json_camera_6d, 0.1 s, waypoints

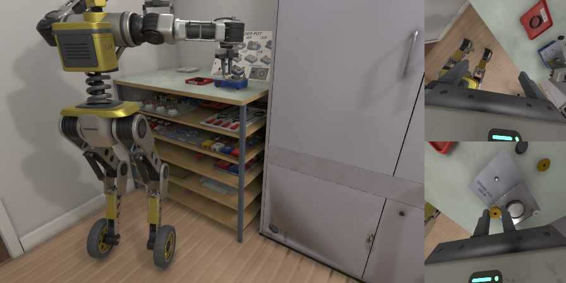R 75 -355 1330, 3 91 41, 89 -21 41, 24. L -252 -562 1239, 3 91 41, 100 -3 1, 110. Base. Camera 1156, -3 -91 -41
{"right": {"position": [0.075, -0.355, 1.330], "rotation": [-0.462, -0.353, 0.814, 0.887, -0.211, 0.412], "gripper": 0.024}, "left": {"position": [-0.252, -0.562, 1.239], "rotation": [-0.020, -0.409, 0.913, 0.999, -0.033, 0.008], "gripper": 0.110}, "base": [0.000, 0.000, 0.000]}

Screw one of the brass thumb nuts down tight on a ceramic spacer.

{"right": {"position": [0.075, -0.355, 1.330], "rotation": [-0.359, -0.374, 0.855, 0.933, -0.170, 0.318], "gripper": 0.000}, "left": {"position": [-0.252, -0.562, 1.240], "rotation": [-0.014, -0.411, 0.912, 0.999, -0.033, 0.001], "gripper": 0.110}, "base": [0.000, 0.000, 0.000]}
